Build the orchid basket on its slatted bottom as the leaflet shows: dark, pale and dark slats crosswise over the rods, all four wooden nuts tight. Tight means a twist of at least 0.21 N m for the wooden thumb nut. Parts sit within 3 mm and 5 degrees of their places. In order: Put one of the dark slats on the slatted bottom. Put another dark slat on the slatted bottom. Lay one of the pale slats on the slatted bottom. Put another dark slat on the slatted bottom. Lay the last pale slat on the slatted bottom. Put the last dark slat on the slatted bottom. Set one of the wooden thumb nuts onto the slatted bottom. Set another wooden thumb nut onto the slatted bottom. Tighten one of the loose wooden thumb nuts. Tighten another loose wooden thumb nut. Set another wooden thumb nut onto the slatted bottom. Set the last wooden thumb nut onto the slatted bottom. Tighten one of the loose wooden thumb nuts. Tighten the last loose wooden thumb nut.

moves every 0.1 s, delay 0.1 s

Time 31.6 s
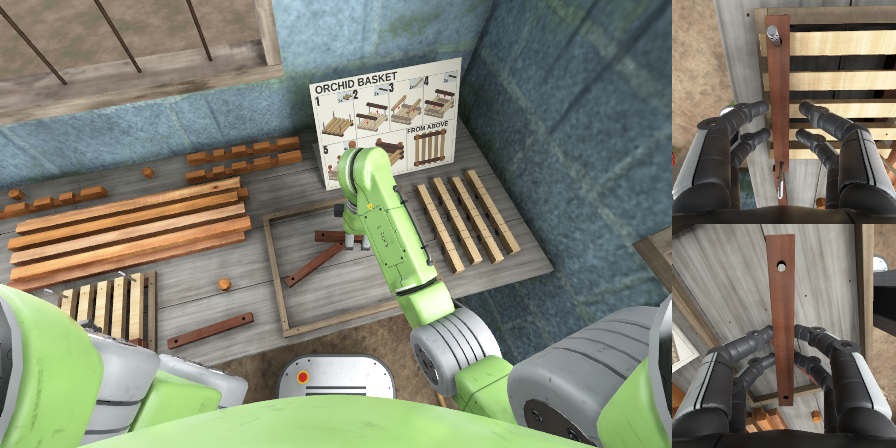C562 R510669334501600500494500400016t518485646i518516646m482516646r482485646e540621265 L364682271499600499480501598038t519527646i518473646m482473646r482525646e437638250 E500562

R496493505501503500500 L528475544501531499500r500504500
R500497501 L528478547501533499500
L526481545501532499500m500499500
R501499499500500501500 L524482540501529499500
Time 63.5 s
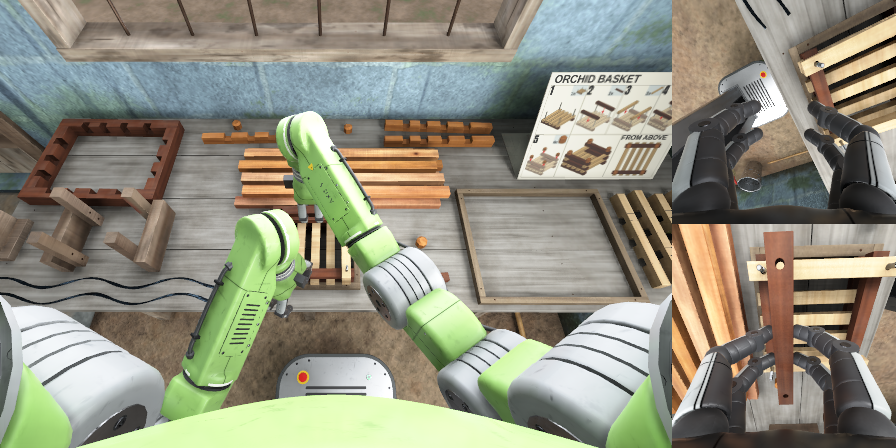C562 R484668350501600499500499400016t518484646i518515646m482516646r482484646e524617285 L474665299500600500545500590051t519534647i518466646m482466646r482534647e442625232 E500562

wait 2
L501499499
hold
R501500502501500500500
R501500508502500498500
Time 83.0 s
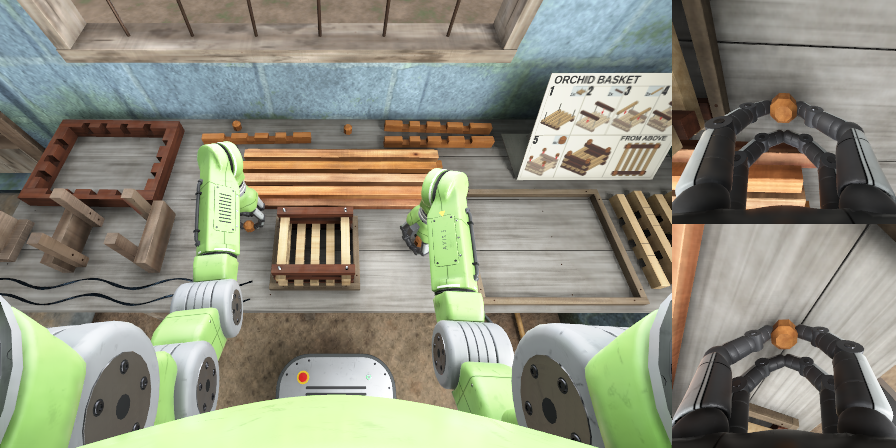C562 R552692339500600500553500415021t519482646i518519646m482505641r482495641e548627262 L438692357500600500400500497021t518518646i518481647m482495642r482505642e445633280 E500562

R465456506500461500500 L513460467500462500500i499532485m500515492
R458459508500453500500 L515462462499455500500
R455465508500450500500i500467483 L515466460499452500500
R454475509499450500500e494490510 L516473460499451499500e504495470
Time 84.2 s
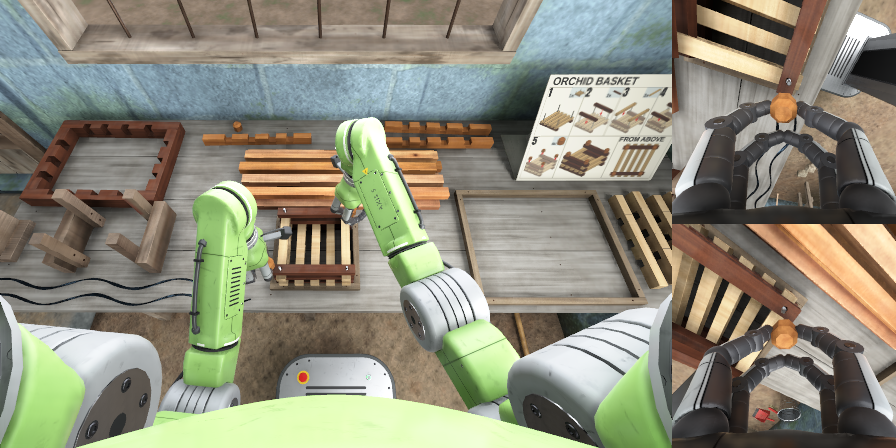C562 R510670348500600500581500559021t519482646i518519646m482505641r482495641e537614277 L455670313500600501531501405021t518518646i518481647m482495642r482506642e448635242 E500562

hold
hold
R500499499
Li499531486m500514493
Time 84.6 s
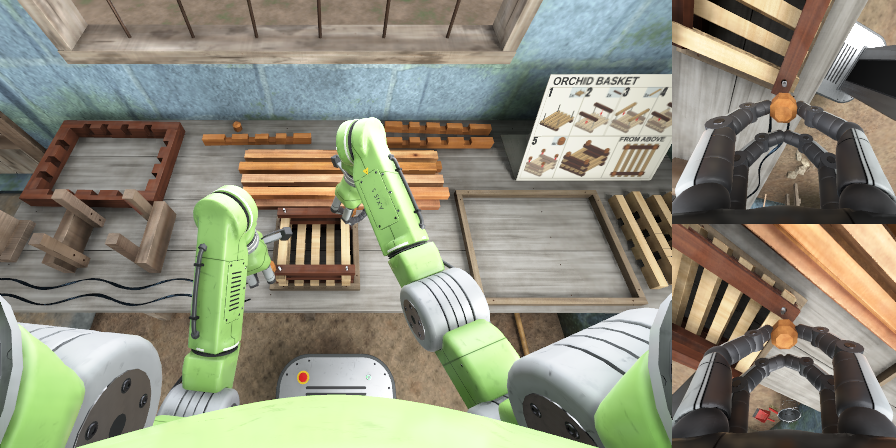C562 R510670348500600500581500558021t519482646i518519646m482505641r482495641e537614276 L456670312500600500537500407021t518518646i518480647m482495642r482506642e448635240 E500562

Li499531486
R501499498 Li499531486
Li499531486
hold
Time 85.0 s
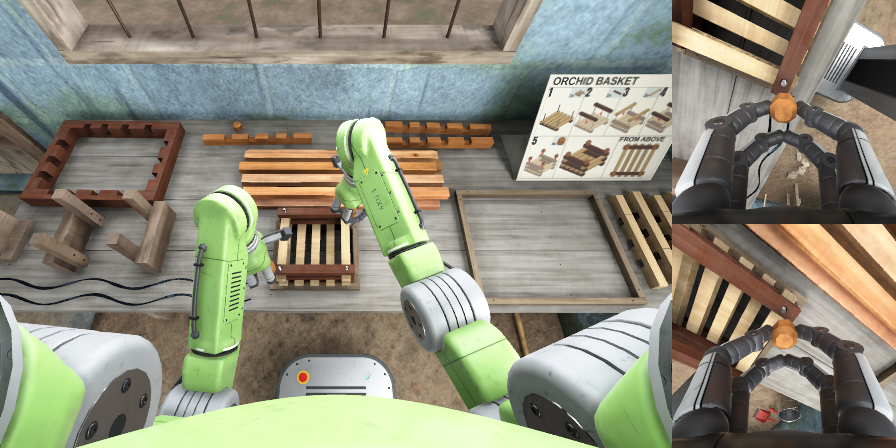C562 R510670348500600500581500558021t519482646i518519646m482505641r482495641e537614276 L456670312500600500537500407021t518518646i518480647m482495642r482505642e448635241 E500562

hold
R497500503 L506500500
R494502508 L511501502i499531486r500487493
R493502509 L512502504t500480492i499531486
R493502508 L510502504i499531486e500499506
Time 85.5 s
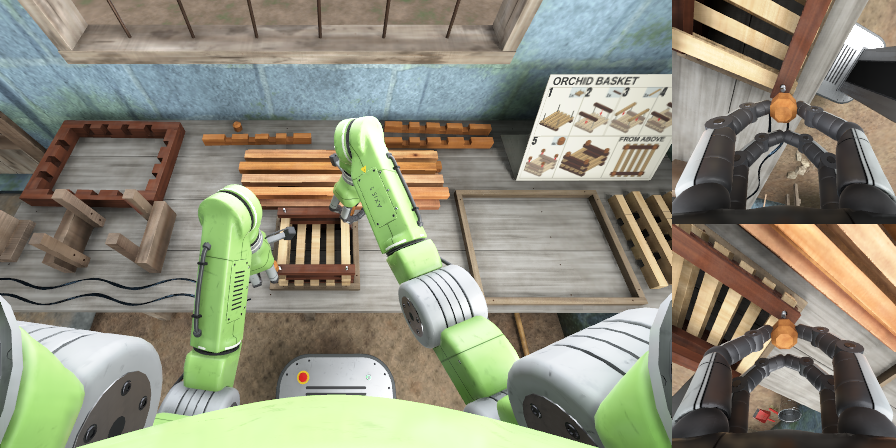C562 R509670350500600500581500558021t519482646i518519646m482505641r482495641e536614279 L458670313500600500536500407021t518518646i518480647m482495642r482505642e448636242 E500562

R496502504 L506502502t500480491i499531485e500498503
R499503500 L502503499i499530486e500499500
R500504498 L501504498i499530486m500513493e500501499
R500505498 L501505499i499530486e500501499
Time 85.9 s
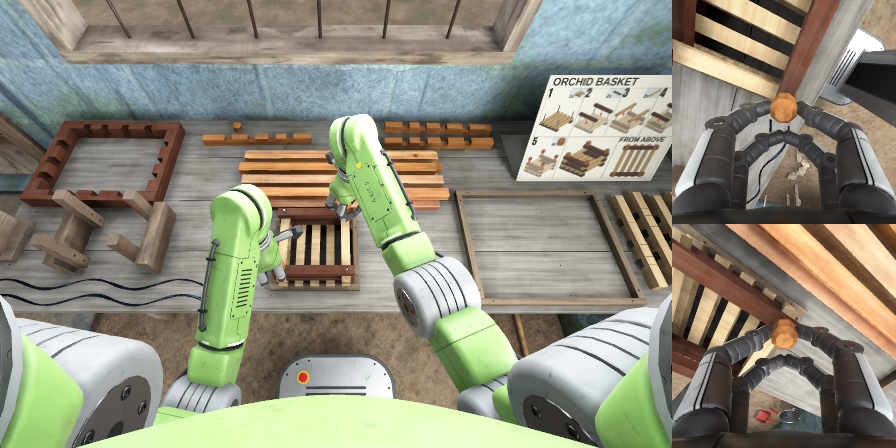C562 R507672352500600499581500558021t519482646i518519646m482505641r482495641e535614280 L461672314500600500536500407021t518518646i518481647m482495642r482506642e448636242 E500562

R501507499 L500506499i499530486e500501499
R500506500501501500500 L500506499500501500500i498530486m500514493
R499503499500509500500 L500504501500509501500i498530486
R498500498500520500500 L500500502500520500500i498531486
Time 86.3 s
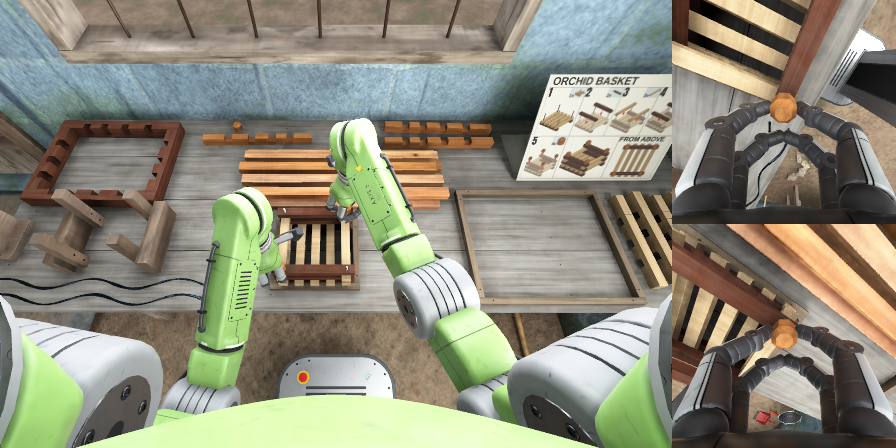C562 R507674353500600500582500558021t519482646i518519646m482505641r482495641e535615280 L461675314500600500536500407021t518518646i518480647m482495642r482505642e448636242 E500562

R496500498500536500500 L500500505500536500500i498531486m500514492
R494500498500549500500 L500500507500550500500i498531486r500486493
R494500499500554500500 L502500507500555500500t500479491i498531486
R494500500500556500500 L504500507500556500500i498531486
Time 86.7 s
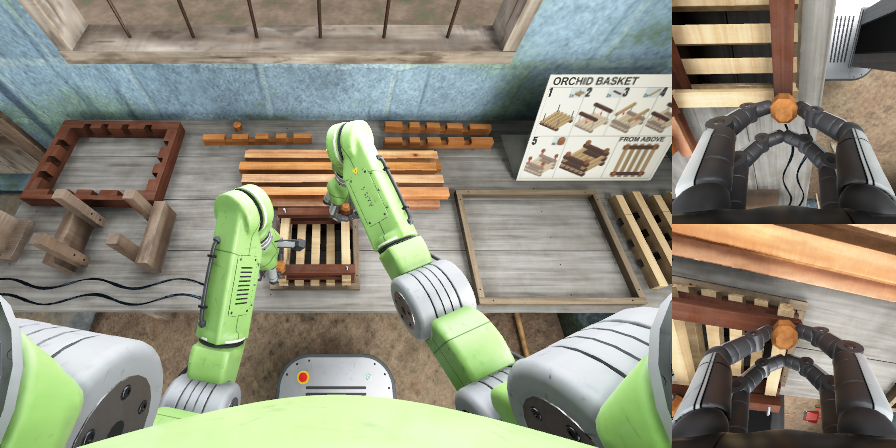C562 R505675352500600500599500511021t518482646i518519646m482505641r482495641e534617281 L461675316500600500486500401021t518518646i518481647m482495642r482506642e448634244 E500562

R494500501501556500500 L506500506500556500500i498531486
R495500503501556500500 L507500505500555500500i498531486
R496499504500556501500 L508500504500556500500i498530486
R497499505500555501500 L509500502500556500500i498530486
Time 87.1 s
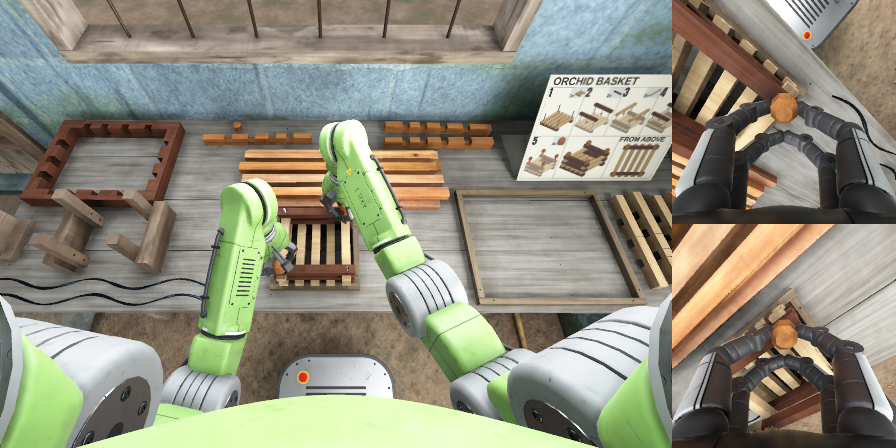C562 R502675353500600500573500432021t518482646i518519646m482505641r482495641e533620282 L463675319500600500416500445021t518518646i518481647m482495642r482506642e449631246 E500562

R498500505500555500500 L509500500500555500500i498530486e500491500
R499500505500556500500 L509500499500555500500i498530486e500490499
R501500505500556500500 L509500497500555500500i498530486e499491498
R503500505500556500500 L509500495501556500500i498530486e499493496
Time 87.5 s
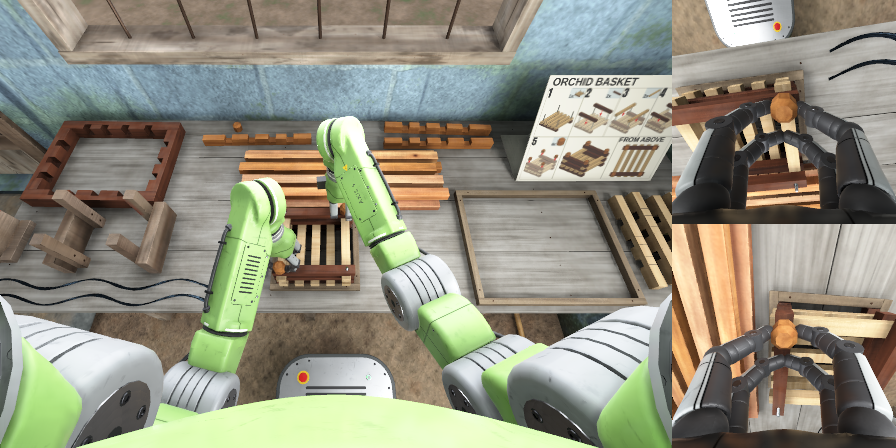C562 R501675356500600500498500400021t519482646i518519646m482505641r482495641e531622285 L466675320500600499404500527021t519518646i518481647m482495642r482506642e449628247 E500562

R504500505500556500500 L507500493500555500500i498530486e498493494
R505500504500556500500 L506500492500556499500i498530486e498492494
R506500502500556500500 L505500491500556499500i498530486e498493493
R506500501500556500500 L503500491500555500500i498530486
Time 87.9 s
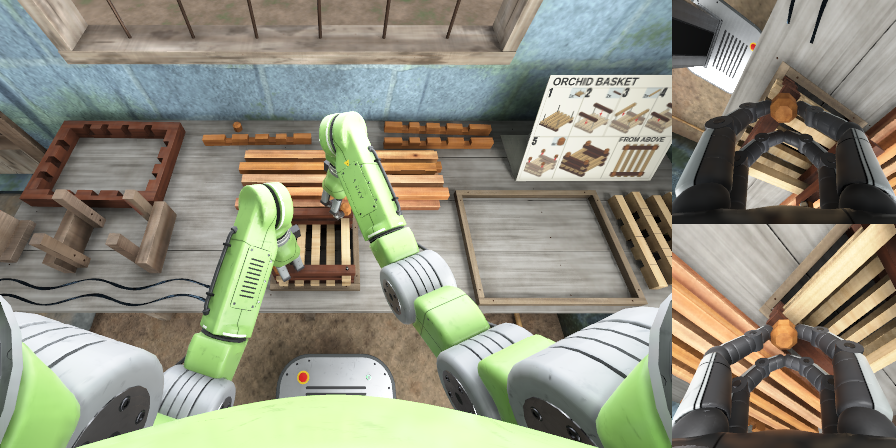C562 R503675358500600500424500435021t519482646i518519646m482505641r482495641e531624288 L469675318500600500457500590021t519518646i518481647m482495642r482506642e448624244 E500562

R507500500500556500500 L501500490500555500500i498530486
R507500499500556500500 L499500490500556500500i498530486
R507500497500555500500 L497500491500556499500i498530486r500487493
R506500496501555500500e502503499 L496500492500555499500i498530486m500514493e498499492
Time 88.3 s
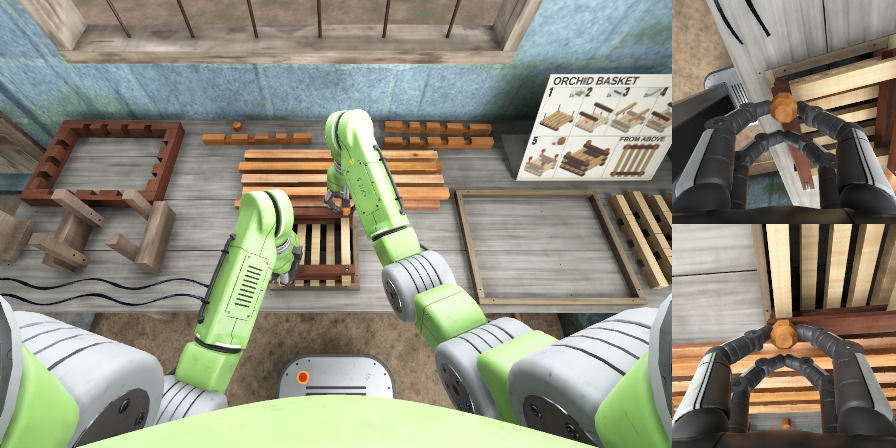C562 R506675359500600500401500515021t518482646i518519646m482505641r482495641e532626288 L469675314499600500539501592021t519518646i518481647m482495642r482506642e447620241 E500562

R505500494500556500500e503504494 L494500493500555500500i498530486e499504493
R505500493500556500500e503507495 L493500495500556500500i498530486
R503500493500556500500e501504498 L492500497500556500500i498530486e500504496
R502500492500554500500e501500498 L492500498500554500500t500480491i498531486e501507498
